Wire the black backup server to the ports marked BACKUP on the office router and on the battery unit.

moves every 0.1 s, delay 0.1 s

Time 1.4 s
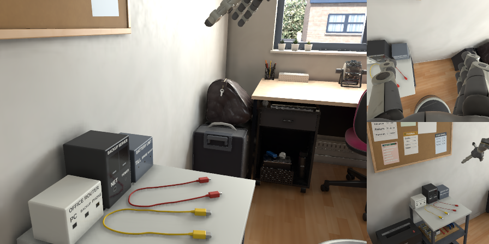C518 R535493493444570545553489584152t500408676i530590678m500590678r470590678e667416471

hold
B503500505
B512500516
B523501532
R497502499 B533501547
R498501498 B542502558
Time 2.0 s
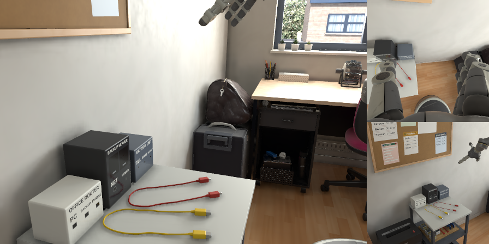C518 R527493484441570540547489588152t500408676i530590678m500590678r470590678e663416471

B547503566
B549503569
B549503567
B546503563
B540502556
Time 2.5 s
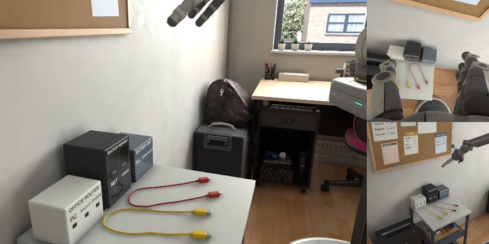C518 R500493441433570523521488597152t500408676i530590678m500590678r470590678e633416465

B531502543
B521501529
B510501513
R501499503
hold
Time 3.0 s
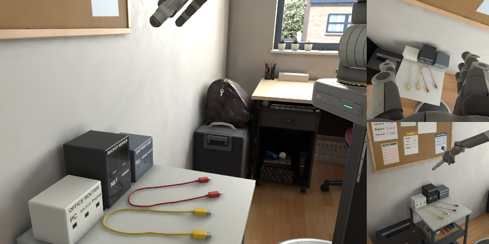C518 R494493425431570517512488599152t500408676i530590678m500590678r470590678e623416462

hold
hold
hold
hold
B500500500
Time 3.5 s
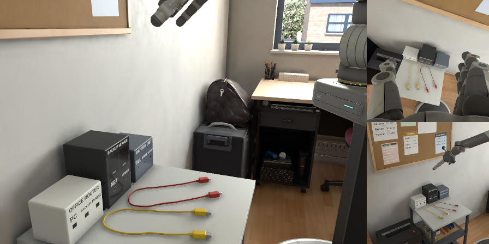C518 R494493425431570517512489599152t500408676i530590678m500590678r470590678e624416462

Ri500504498r500504498
Ri500515493r500515493
Ri500524487r500524487
Ri500528483r500528483
Ri500521485r500521485
hold
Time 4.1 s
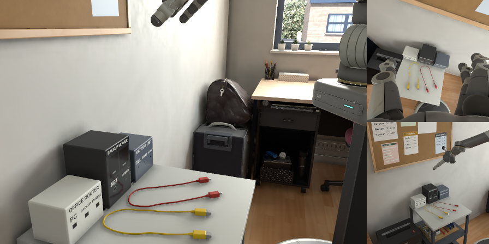C518 R494493425431570517512489599152t500407676i530612667m500590678r470612667e624416462

hold
Ri500502498r500502498
R500501500t500503500m500498500
R501511504503499497500t500511500m500489500
R503524508508496493500t500512500m500488500
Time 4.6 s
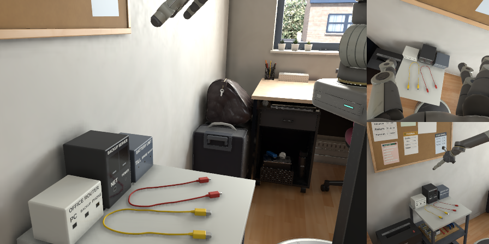C518 R494494425431570517512488599152t500409676i530624657m500589678r470624657e624416462

R503533510514491489500t500511499m500489499
R503535511520485485500t500508499m500490499
R503533511522481482500t500507500m500489500
R503530510522478481500t500506500m500488500
R503529509521476480500t500507500m500488500
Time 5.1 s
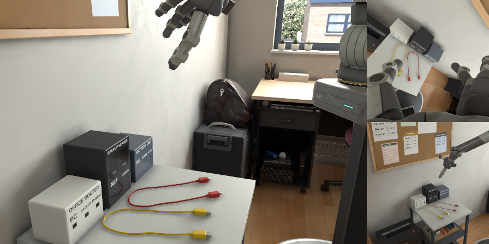C518 R497513432447581527475455586119t500425676i530624657m500568678r470624657e613418456

R503528509520475479500t500507500m500488500
R503528509518475479500t500508500m500488500
R503529508516474478500t500508499m500488500
R502529509514474477500t500509499m500488497
R502529509512473477500t500509500m500488492
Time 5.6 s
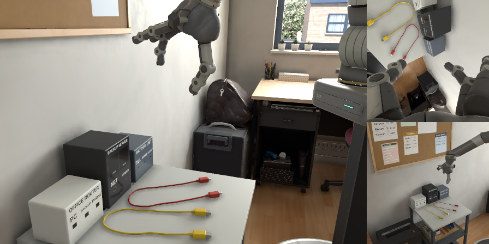C518 R499528436466588533426453548093t500435676i530624657m500551678r470624657e603421452

R503529509510473477500t500509500m500487486
R503529509509472476500t500510500m500488485
R503529509507472476500t500510500m500489490
R502530509504472476500t500510497m500490495
R503530510502472475500t500512491m500492499
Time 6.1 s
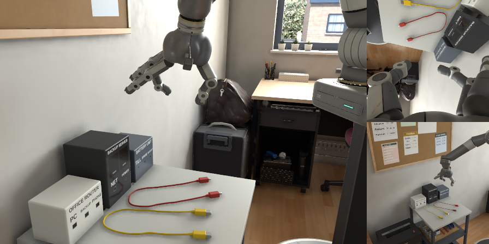C518 R501544441489593536401490495061t500447676i530625657m500532661r470624657e588428450

R504530510500472475500t500512486
R503530509497471476500t500512485m500497500
R503529509495471476500t500511489
R503530510493472477500t500508495
R503531510490472477500t500507499
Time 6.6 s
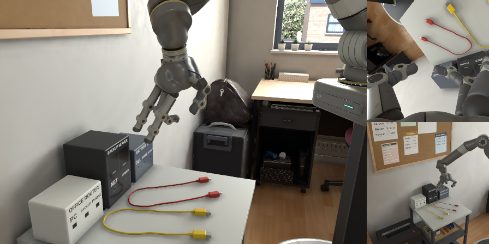C518 R504562447516593532428533439034t500467657i530625657m500525660r470624657e567441454

R504530510488472478500t500505500
R504530510486472479500t500500502
R503530509483473480500t500503500
R503530510481474481500e474532527
R504532511479474483500e476534529
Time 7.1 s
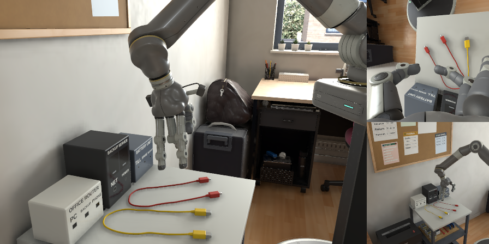C518 R506577451537590521478531407030t500471658i530625657m500525660r470624657e555453462

R504534511478475484500e477537528
R504537512480479486500
R505541513482484488500
R505537512488490492500
R503529509494496496500
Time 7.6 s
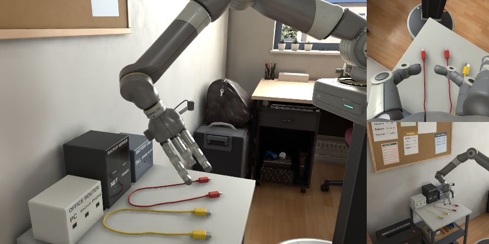C518 R509598457556583507520494402028t500473658i530625657m500525660r470624657e543474476

R502516505498499498500
R501506502
hold
hold
hold
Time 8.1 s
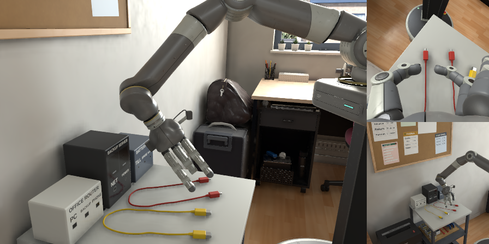C518 R510603459558582505522491403028t500473658i530625657m500525660r470624657e540482479

R506504502
R513509504
R516514505
R515516504
R513519504500499500500
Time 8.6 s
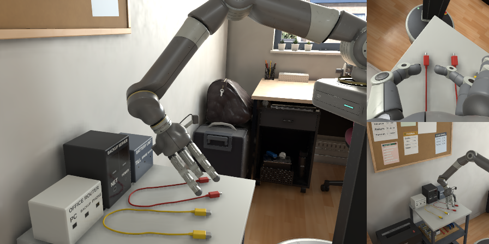C518 R516609461558582505522491403028t500473658i530625657m500525660r470624657e540482481

R510520503
R506519502
R503516501
R501513500
R501515499t500498503
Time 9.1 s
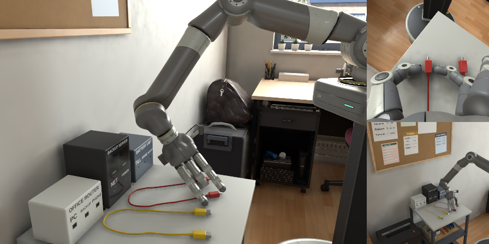C518 R519616462557582506522492403026t500475655i530625657m500525660r470626655e539485481

R501515498
Rt500497504m500497499r500497503
Rt500502502i500495504m500488495r500494506
Rt500507500i500493506m500479490r500493506
R500512497t500509500i500493506m500479490
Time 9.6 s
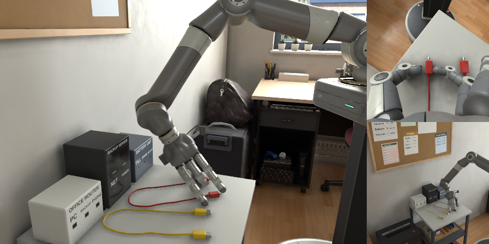C518 R519616463556583505522491403014t500477652i530621660m500515655r470628654e540485482

R500508496t500496507i500504497m500510505r500498502
R501505497t500494508m500515507r500496504
R501505497t500493509m500517507r500496504
Rt500492508m500507502
Rt500492508m500500499
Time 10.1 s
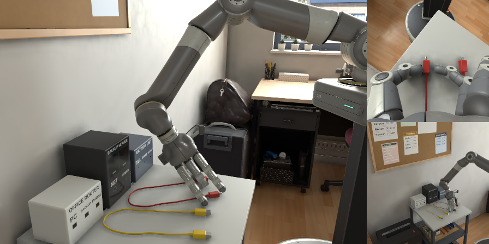C518 R518616462556582506522491403027t500476655i530624657m500527661r470625656e540484482

Rt500492507m500497499
R499501500500500500500t500492507r500499501
Rt500492507
Rt500493506
Rt500493504r500500499
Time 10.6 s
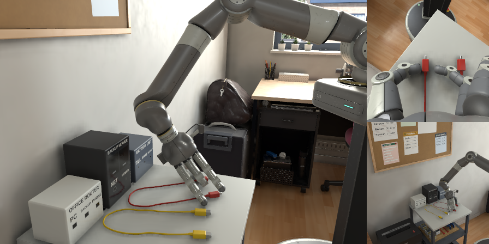C518 R518615461556583506522492403028t500473659i530625657m500525660r470624658e540483481

hold
Rr500501498
R501504504499500498500t500494503r500502498
R500504507499500497500
R499506506r500503497
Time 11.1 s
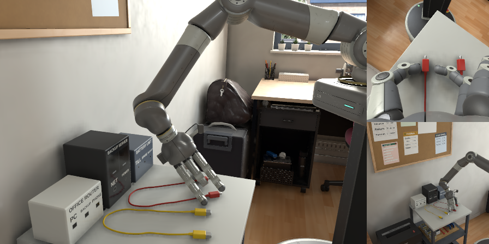C518 R518615461557582505522491403029t500473659i530625657m500525660r470621660e540484481

R500508504t500494502r500504496
R500510503
Rr500505496
R499510502r500505495
Rr500505495
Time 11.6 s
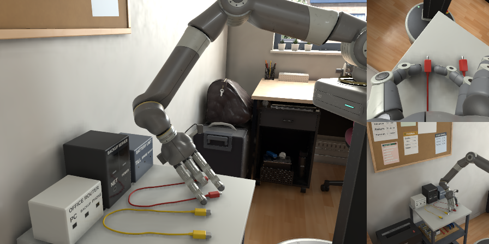C518 R518615463558582505522491403027t500474657i530625657m500525660r470624657e539485482

Rr500503496
Rt500492506r500500499
Rt500495505m500497500r500498502
Rt500501503m500495500r500498502
Rt500502502m500495500
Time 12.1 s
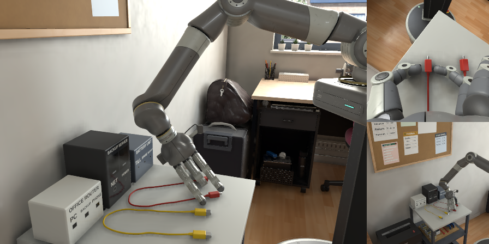C518 R518616463557582506521492403024t500475656i530625657m500523660r470627655e539485481

R500508500t500502502m500495500
Rt500501502m500495500
Rt500501503m500495500
Rt500496503m500495500
Rm500495500
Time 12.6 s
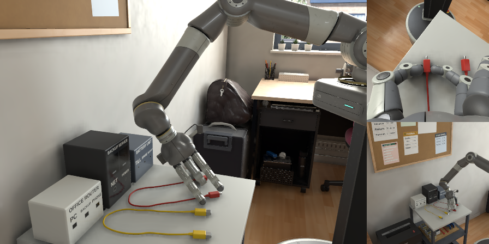C518 R518616463557582506521492403014t500478655i530625657m500516660r470627655e539485482

Rt500499502m500496498
Rt500510497i500497502m500482488r500496504
Rt500519492i500494505m500470477r500494505
Rt500523489i500492506m500466472r500492506
Rt500522489i500492506m500467473r500493506
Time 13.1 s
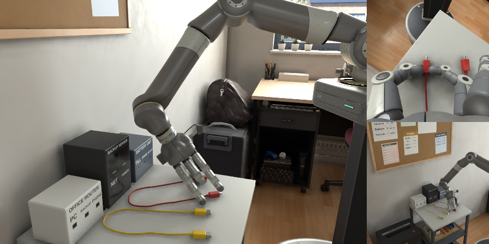C518 R518616463557582505522491403010t500479654i530619661m500512658r470625656e539486482

Rt500523488i500492506m500465472r500492506
Rt500523488i500492505r500491507
Ri500492505r500492506
Ri500492505r500491507
Ri500492505
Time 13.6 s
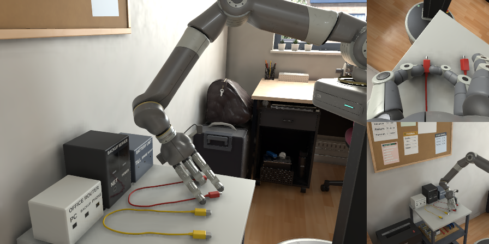C518 R517616463557582505522490403009t500480655i530607669m500512659r470623657e539486482

R501504499i500492505
R501499499i500491504
R502494499
R502489500i500495502m500464470r500492506
R500488500i500497502r500492505
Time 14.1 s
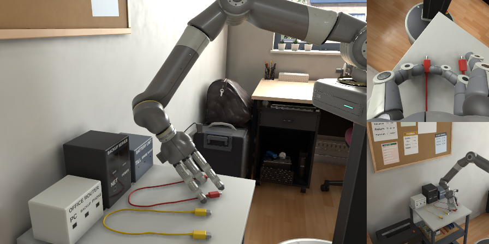C518 R518613463558581505522490403009t500481656i530596675m500513660r470616663e540483482

R499489500t500518489i500495503m500468475r500492505
R500493500t500515492i500491504m500472480r500492505
Rt500512494m500476484r500492505
R500500500t500509496i500496501m500481488r500493504
Ri500502499r500495503
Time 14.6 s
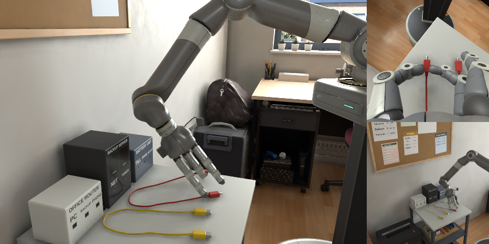C518 R518610463558581505522490403009t500480656i530588679m500513660r470605670e541481482

Ri500505498r500496503
Ri500512495r500508496
Ri500522488r500517489
Ri500524486r500518488
Ri500523485r500514490
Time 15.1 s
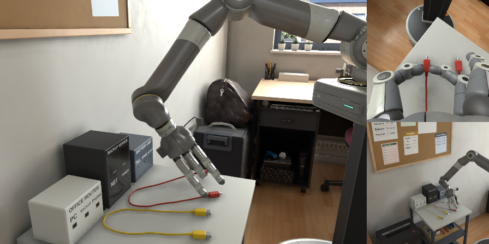C518 R518610463558581505522490403010t500480656i530608669m500513660r470616663e541481482

Ri500516488r500509493
Ri500511491r500506495
Rr500504497
hold
Ri500502499
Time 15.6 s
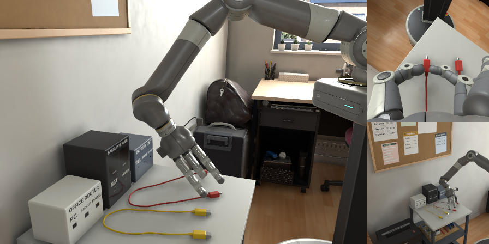C518 R518610463558581505522490403010t500480656i530625656m500513660r470626655e541481482

hold
hold
R499492496500505500500
R498484493500511500500
R498482492500516500500
R498485493500521500500
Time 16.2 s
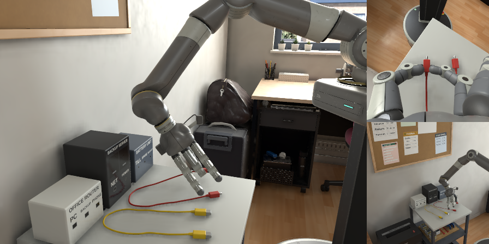C518 R517606461558581499511491401010t500480656i530626655m500513660r470626656e542478484

R497487494500524500500
R497487494500525500500
R497488494500525500500
R497489494500525500500
R497490494499525500500
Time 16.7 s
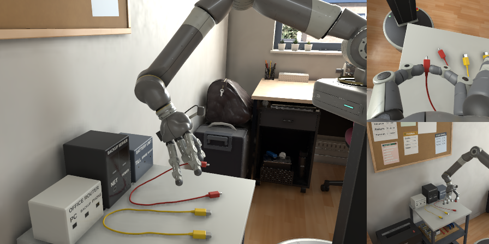C518 R516599457553582477471492405010t500480656i530626655m500513660r470626656e546473491

R497491494499525500500
R497491494500525500500
R497491494500525500500
R496492494499525500500
R496493495499525500500
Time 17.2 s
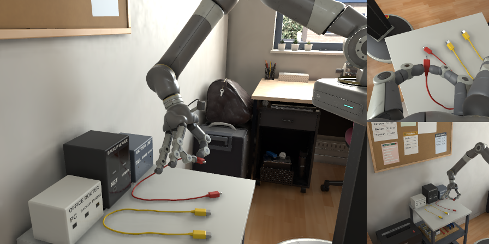C518 R513594453536582455430492429010t500480656i530626655m500513660r470626656e553465498

R496494495500525500500
R496494494500525500500
R495495494500525500500
R495496495500525500500
R494496495500525500500
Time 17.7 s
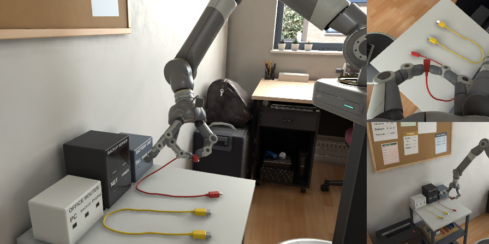C518 R510591449512581443405492470010t500480656i530626655m500513660r470626656e561456502

R494496495500524501500
R494497494500524501500
R493498495500525500500
R493499495500525500500
R492500495500525500500
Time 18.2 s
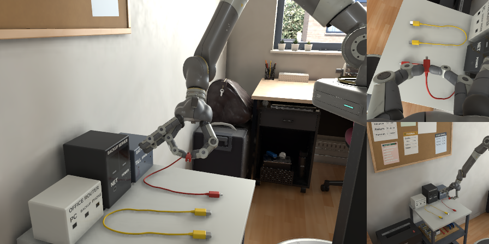C518 R506589447485582444402493517009t500480656i530626655m500513660r470626656e567450505

R492500495500525500500
R491501496500525500500
R491502496500525500500e506534547
R490502496500525501500e503539545
R488502497500525501500e497538532
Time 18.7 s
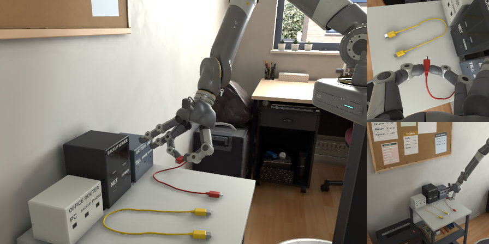C518 R501590444462582458420494560009t500480656i530626655m500513660r470626656e571457519

R487502496500525501500
R487504496500525501500
R487505495500525501500
R487506495500525501500e477520487
R486507496500525500500e475517480
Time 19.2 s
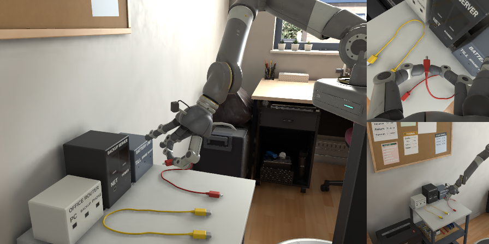C518 R493592443445582483462494592009t500480656i530626655m500513660r470626656e563475525

R485508496500525500500e474512473
R484509496501525501500e473509467
R483510497501525501500e474509465
R482510497501524500500e476509464
R480512497500522500500e479512466
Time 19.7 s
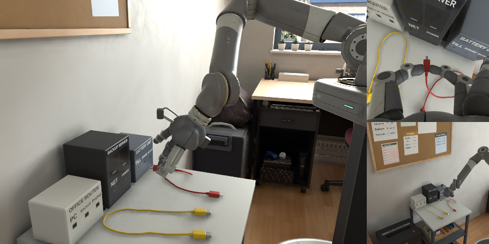C518 R485597442443582510509494599009t500480656i530626655m500513660r470626656e550481509

R478514497500519500500e481515467
R478514498501513500500e485516475
R481512499501507500500
R489507500
R496502500
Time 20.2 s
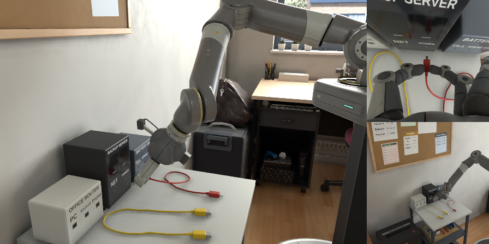C518 R474604442448582524534494594009t500480656i530626655m500513660r470626656e543489498

R500499500500500501500
hold
R500500500
hold
hold
R498503500500501500500
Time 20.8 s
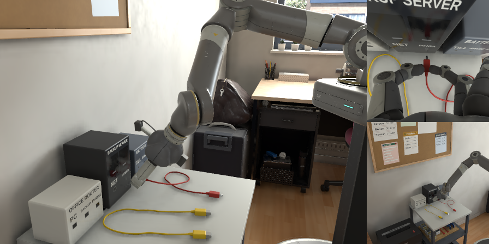C518 R474604442448582524534494594009t500480656i530626655m500513660r470626656e543489498

R497506501500503500500
R495507502500504500500
R494506503500504500500
R494504503
R494501502500501500500
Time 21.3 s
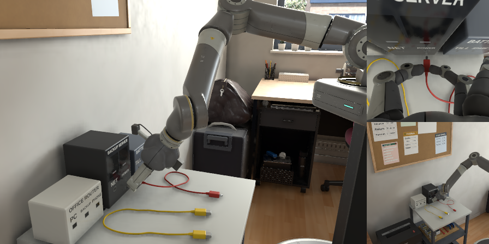C518 R471607443449582527539494592009t500480656i530626655m500513660r470626656e541491495

R495500502
R496500501
R496500501
R496499501
R497499502
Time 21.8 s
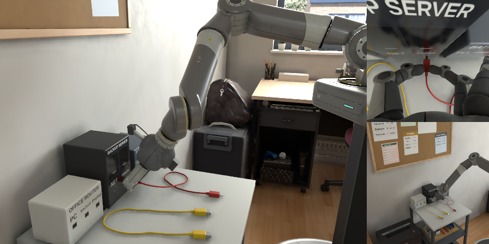C518 R469607444449582527540494592009t500480656i530626655m500513660r470626656e541492495

R496499502
R496500502
hold
hold
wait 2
R500500501
